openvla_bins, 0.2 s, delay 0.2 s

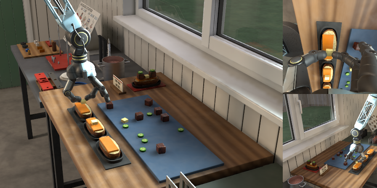R -242 25 1684, 2 90 43, 91 -19 36, 13, tips 0 -21 158, 30 97 176, 0 15 160, -30 95 176. Base. Camera 800, 0 -91 -42

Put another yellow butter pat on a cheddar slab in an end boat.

128 128 128 128 128 127 0 128 128 128 128 128 128 128 128 128 128 128 128 128 128 128
